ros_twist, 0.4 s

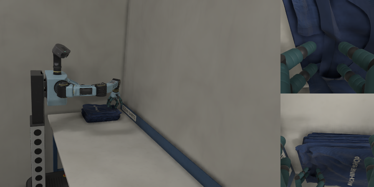R 558 -6 1011, 6 19 -98, -100 -3 -7, 112, tips 18 -66 131, 19 66 131, -19 66 131, -19 -66 131. L 624 227 898, 3 0 -100, -100 8 -3, 30, tips 18 23 131, 19 -23 131, -19 -23 131, -19 23 131. Base. Camera -146 -2070 1750, 40 87 -27, 91 -40 9

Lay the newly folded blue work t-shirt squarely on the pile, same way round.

right_twist: {linear: {x: 0.000, y: 0.000, z: 0.000}, angular: {x: 0.00, y: 0.00, z: 0.00}}
right_gripper: {position: 0.112}
right_thumb: {thumb_x: 0.000, thumb_y: 0.000, thumb_z: 0.000}
right_index: {index_x: 0.000, index_y: 0.000, index_z: 0.000}
right_middle: {middle_x: 0.000, middle_y: 0.000, middle_z: 0.000}
right_ring: {ring_x: 0.000, ring_y: 0.000, ring_z: 0.000}
left_twist: {linear: {x: 0.000, y: -0.001, z: -0.034}, angular: {x: 0.00, y: 0.00, z: 0.00}}
left_gripper: {position: 0.029}
left_thumb: {thumb_x: 0.000, thumb_y: 0.000, thumb_z: 0.000}
left_index: {index_x: 0.000, index_y: 0.000, index_z: 0.000}
left_middle: {middle_x: 0.000, middle_y: 0.000, middle_z: 0.000}
left_ring: {ring_x: 0.000, ring_y: 0.000, ring_z: 0.000}
cmd_vel: {linear: {x: 0.000, y: 0.000}, angular: {z: 0.000}}
